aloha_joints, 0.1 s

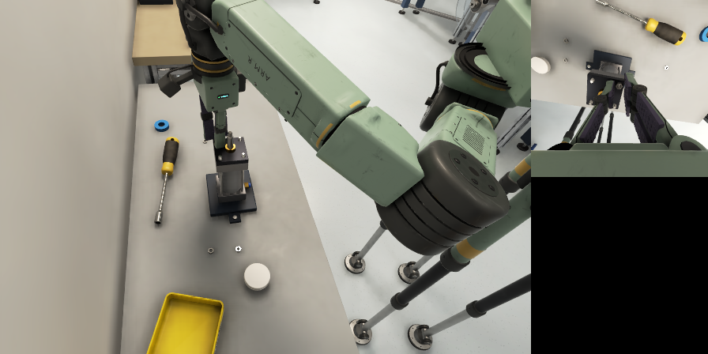R joints -66 105 74 104 70 101 -71, 678 90 164, 0 -1 -100, 49 -87 1, 15. Torso joints 602. Base. Camera 575 513 584, 1 -63 -78, -99 -11 8
[-1.158, 1.840, 1.283, 1.816, 1.226, 1.767, -1.241, 0.13, 0.602, 0.000, 0.000, 0.000]

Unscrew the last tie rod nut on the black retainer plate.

[-1.164, 1.849, 1.287, 1.820, 1.223, 1.759, -0.768, 0.06, 0.602, 0.000, 0.000, 0.000]
